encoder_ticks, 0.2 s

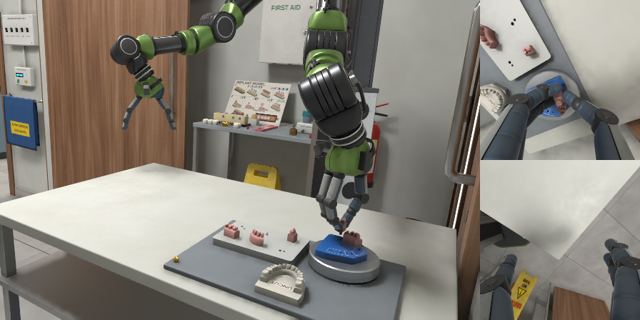R joints -25 43 36 18 -116 28, 566 43 149, 0 0 -100, 100 0 0, 126, tips 0 -75 146, 12 74 147, -12 74 147. L joints 67 22 61 -30 -106 -55, 221 679 82, 3 1 -100, -97 -25 -3, 5, tips 0 12 146, 12 -6 146, -12 -13 147. Torso joints 839. Base. Camera 552 1257 334, -22 -95 -23, -97 22 6
1760,2538,2463,2250,733,2364,126,0,-75,146,12,74,147,-12,74,147,2811,2302,2740,1701,841,1424,5,0,12,146,12,-6,146,-12,-13,147,839,0,0,2048

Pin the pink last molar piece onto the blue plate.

1760,2538,2462,2250,733,2364,126,0,-75,146,12,74,147,-12,74,147,2812,2302,2736,1701,844,1426,0,0,9,144,12,-6,145,-12,-8,146,839,0,0,2048
